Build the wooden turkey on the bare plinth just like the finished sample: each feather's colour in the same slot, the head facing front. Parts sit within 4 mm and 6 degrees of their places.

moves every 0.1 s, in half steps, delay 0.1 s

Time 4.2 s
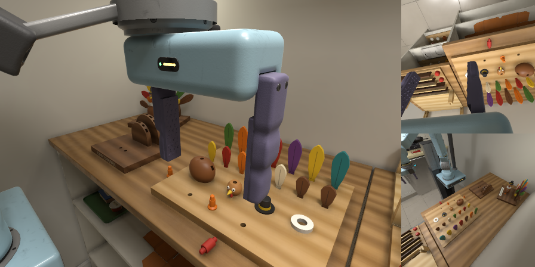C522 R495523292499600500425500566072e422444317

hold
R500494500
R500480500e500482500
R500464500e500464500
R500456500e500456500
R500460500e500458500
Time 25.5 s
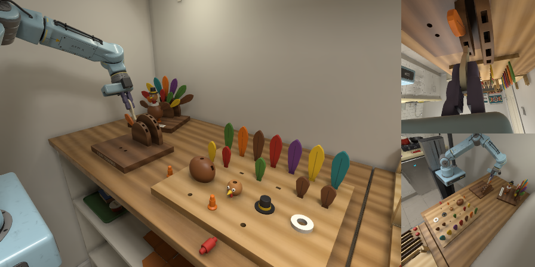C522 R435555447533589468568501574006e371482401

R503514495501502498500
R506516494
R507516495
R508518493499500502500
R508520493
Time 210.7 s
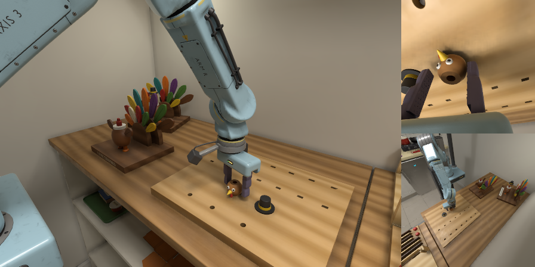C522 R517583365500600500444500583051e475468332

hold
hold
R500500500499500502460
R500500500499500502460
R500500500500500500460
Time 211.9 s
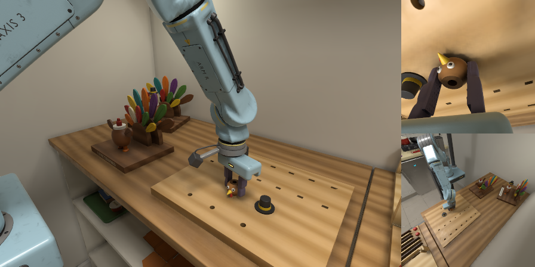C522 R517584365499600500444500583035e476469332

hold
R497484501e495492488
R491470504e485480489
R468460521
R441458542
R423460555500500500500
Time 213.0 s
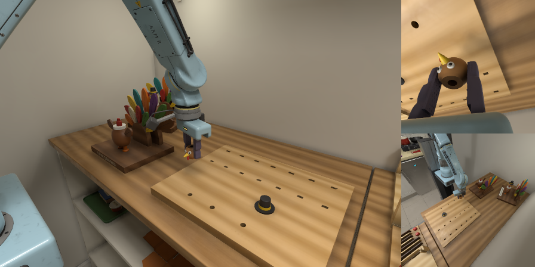C522 R489567384500600500445500583035e457454342

R412470562
R412470562e454480524
R412470562
R412470562
R413472563500502500500
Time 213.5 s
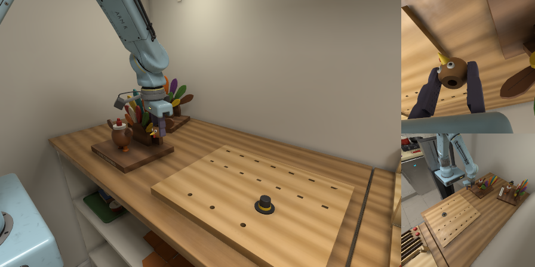C522 R464559401500600500445500583035e443448350

R411472564
R413474563
R414476562
R412478562
R416482558
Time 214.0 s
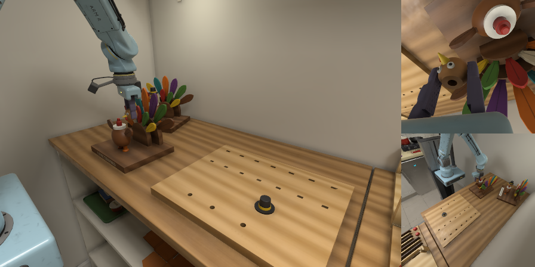C522 R440551419500600499446501584035e430445358

R435496546
R460510530
R483514513
R495510504
R500506500
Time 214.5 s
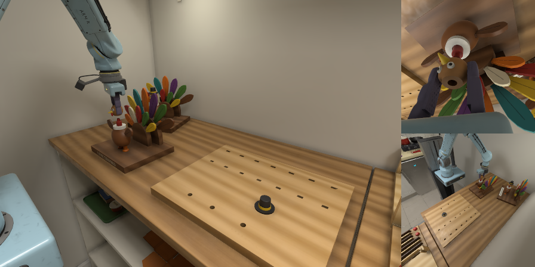C522 R427552428500600499446501584035e424447365

hold
hold
hold
R500508500
R502516501499502502500
R502518501
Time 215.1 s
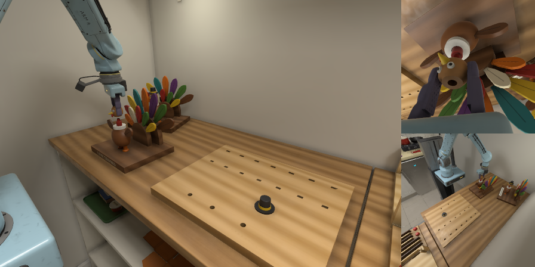C522 R427552428500600499446501584035e424448366

R500518500
R498514499
R500510500
R500506500
hold
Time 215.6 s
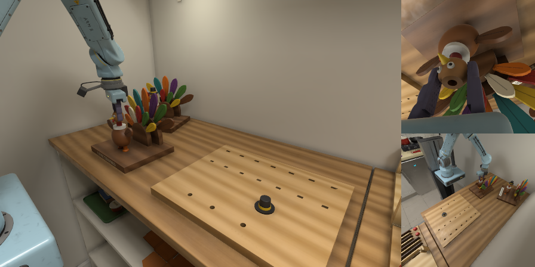C522 R427557428499600499447500584035e425450368

hold
R500502500500500500512
hold
hold
hold
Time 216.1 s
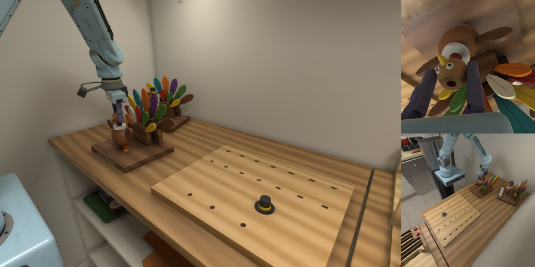C522 R427557428499600499447501585047e425450369

R499492502e507498495
R498478503
R502458501
R510440494
R532442479500504500494
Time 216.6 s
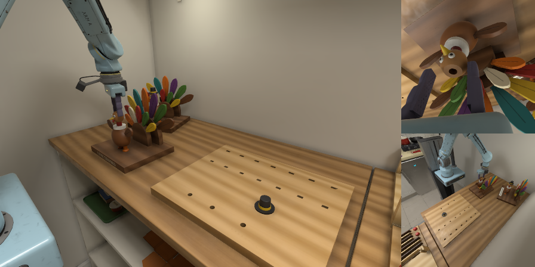C522 R427551428499600499446501584047e425448366

R560462458500510500500
R581484443500514500500
R589498436500518500500
R590506439500518500500
R590510439500518500500
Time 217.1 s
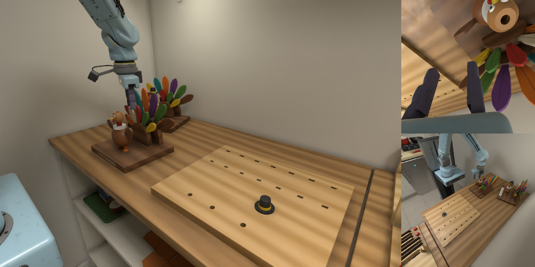C522 R446544415499600499457501590041e428443354

R589514436500520500500
R589516436500520500500
R588518438500518500500
R591518437500518500500e543512474
R588518438498518499500e544514475
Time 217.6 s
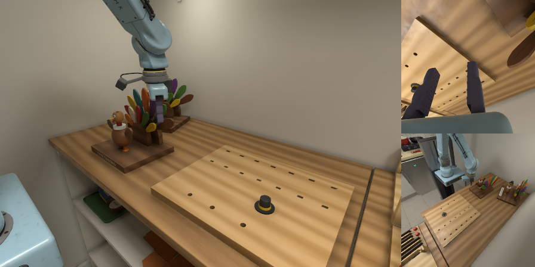C522 R471548398499600500474500596041e436443347

R588520438498518499500
R588520438500520500500
R588520438501518498500
R589522436501518498500
R587524439500518500500
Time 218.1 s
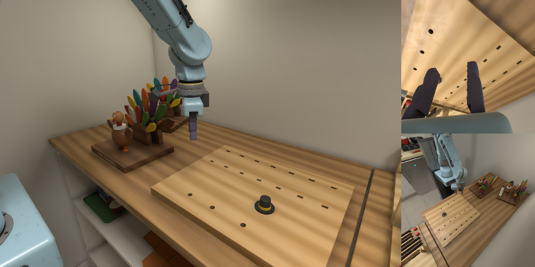C522 R496554380499600500491500600041e449448340

R587526439500520500500
R587526437500520500500
R586528438500518500500
R588534438499518497500
R580540444499516497500
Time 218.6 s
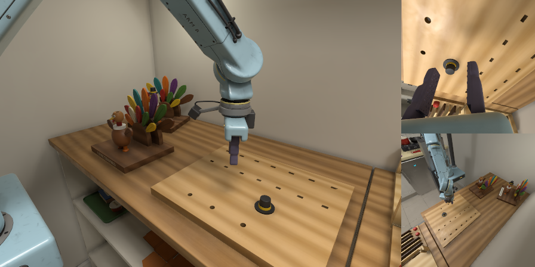C522 R520561363499600500509500600041e463457335

R577548445500516500500e558554475
R558552459500512500500e551552479
R533552478e535540490
R514540492501502498500e521526500
R504524498e508514502
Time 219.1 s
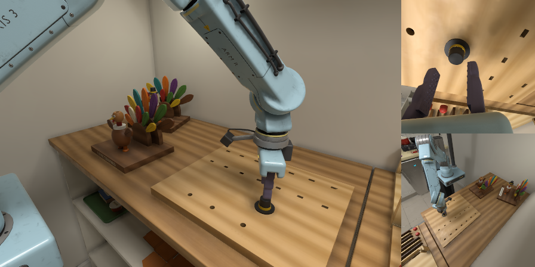C522 R536575352499600500519500598041e477470330

R500510500e502506501
Re502500501
hold
hold
hold
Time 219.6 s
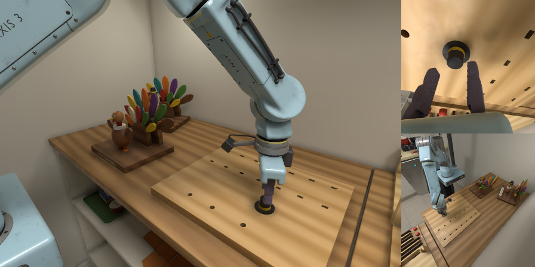C522 R536577352499600500520500598041e478472330

R500512500
R500524500
R499532497
R498532492
R498524492
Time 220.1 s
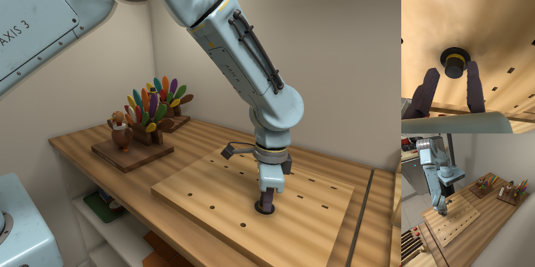C522 R536582352499600500519500598041e480474330

R500514496
hold
hold
R500500500500500500460
hold
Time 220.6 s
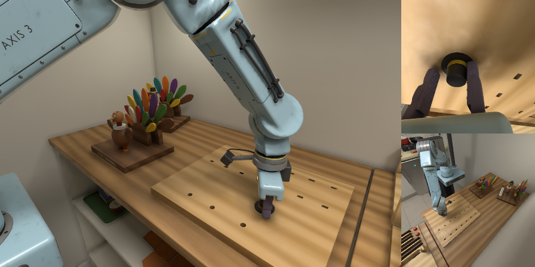C522 R535585351499600500520500598041e481476330

hold
hold
hold
hold
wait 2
R500486500
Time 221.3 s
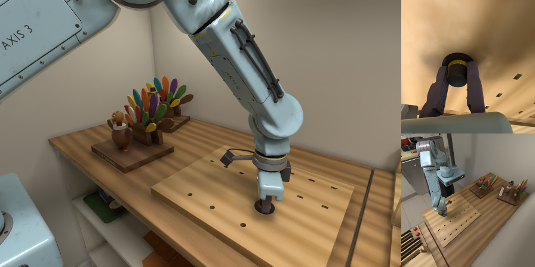C522 R535585351499600500520500598025e481476330

R497470501
R485458510
R468456521
R446456538
R429462552
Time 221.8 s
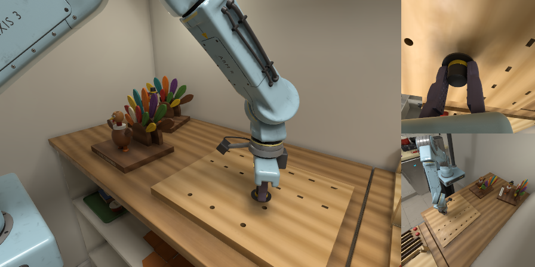C522 R532577353499600500520500598025e476469331

R421466558
R418468559
R418468559
R421470558e448464523
R418470559500502500500e448468523
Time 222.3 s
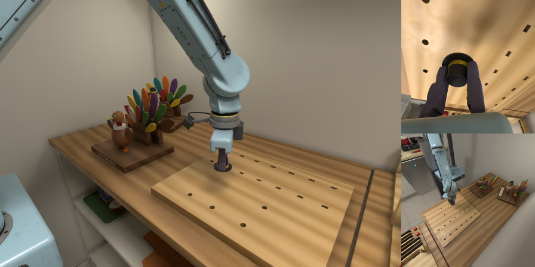C522 R511567368500600500520500598025e462457339

R418472559
R421472558
R417472561
R417472561
R419472562
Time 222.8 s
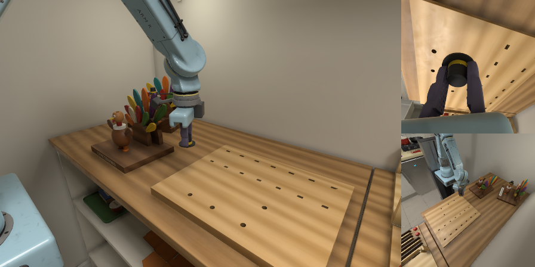C522 R488559385500600500521500598025e447448346

R420472560
R418472559
R417474561
R417474561
R421474558
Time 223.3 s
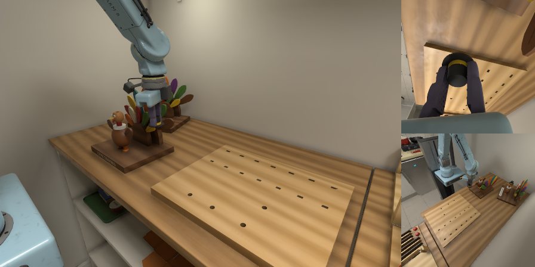C522 R466551401500600500521500598025e432443352

R419474562500502500500
R417476561e469498519
R417478561
R421480558
R427486555
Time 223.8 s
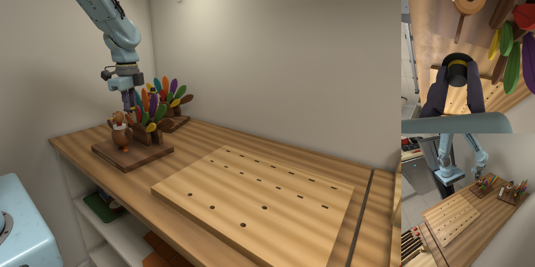C522 R443544418500600499522501598025e422442357

R447500541
R466510524
R485512510
R496510502
hold
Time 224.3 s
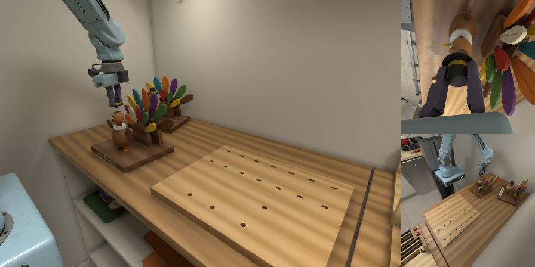C522 R430545427500600499521501598025e417444363

R502502501
hold
R500500500
hold
R500508500502500501500
R500516500
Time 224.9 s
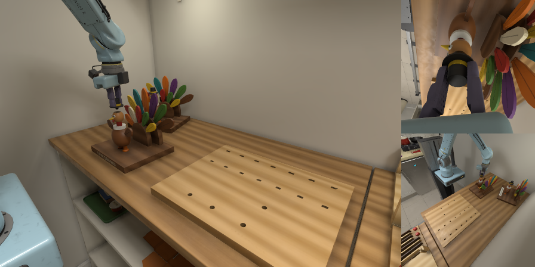C522 R430545427500600499521501598025e417444363

R500518500501500503500
R498518499
R500516500
R500510500
R500504500
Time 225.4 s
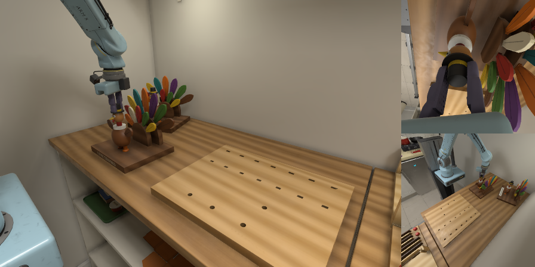C522 R430550427499600500521500598025e419446365

hold
hold
R500502500500500500511
hold
hold
hold
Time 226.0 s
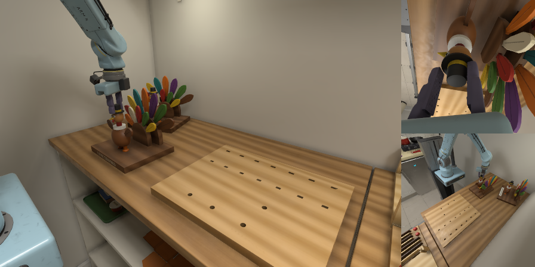C522 R430550427499600500521500598036e419446366

R499494502
R500480504
R499456502
R495432493
R485424470500500500536
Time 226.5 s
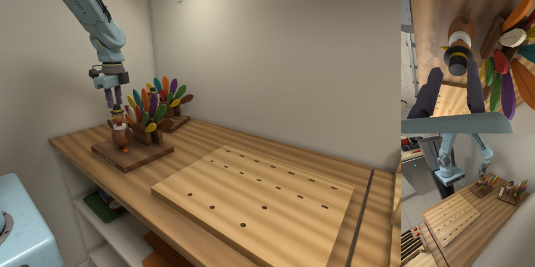C522 R430543427499600500521500598036e418444363

R466436442
R455450421498500499500
R450462414
R456472424
R466480442
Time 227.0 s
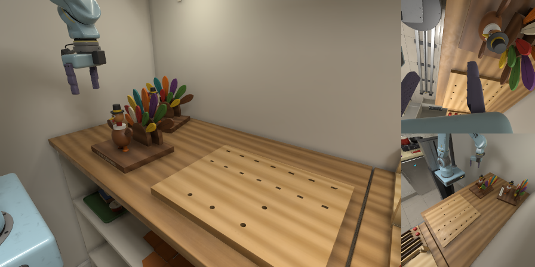C522 R420528410499600500521500598072e408434343

R480488463
R489494480
R494498490
hold
hold
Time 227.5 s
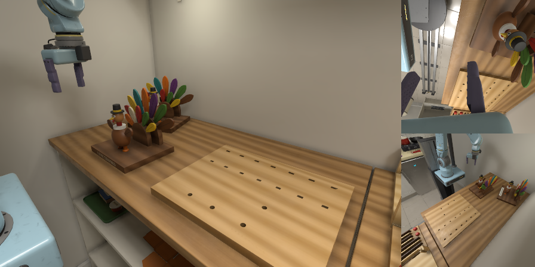C522 R416526402499600499521501598072e403431334

hold
hold
R500500500501500498500
hold
hold
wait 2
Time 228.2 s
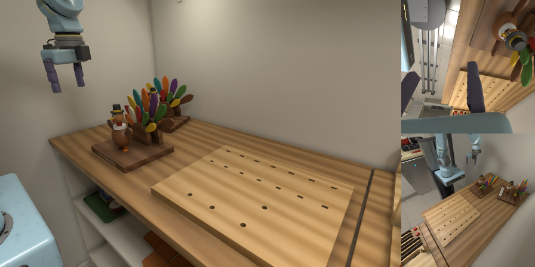C522 R416526402500600500521500598072e403431333

hold
hold
hold
hold
hold
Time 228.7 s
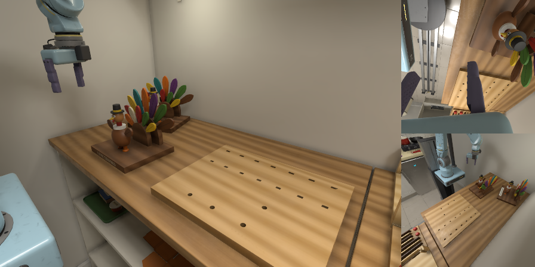C522 R416526402500600500521500598072e403431333

hold
hold
hold
hold
hold
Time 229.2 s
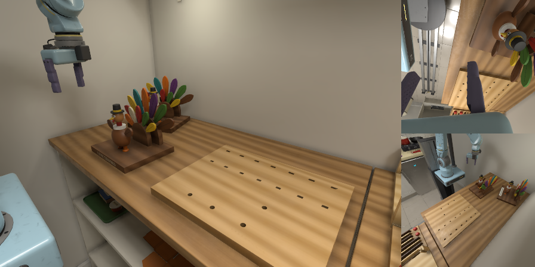C522 R416526402500600500521500598072e403431333

done
